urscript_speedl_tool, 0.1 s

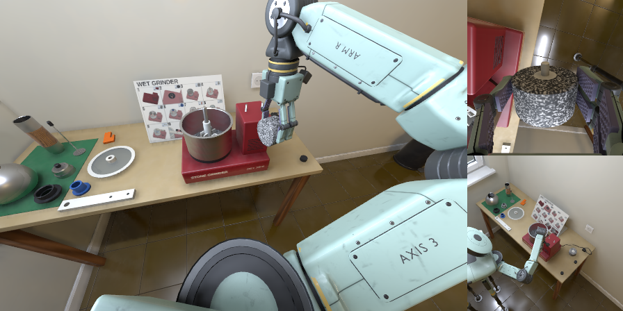R 116 274 362, 5 100 -7, 43 -9 -90, 79. Base. Head 8 47. Camera 1343, 0 73 68, 100 0 0

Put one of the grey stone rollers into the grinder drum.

speedl(in_tool([-0.197, -0.032, -0.009, -0.05, -0.01, -0.23]), a=5)
rq_move(112)
set_base([0.000, 0.000, 0.00])
set_head([0.00, 0.00])
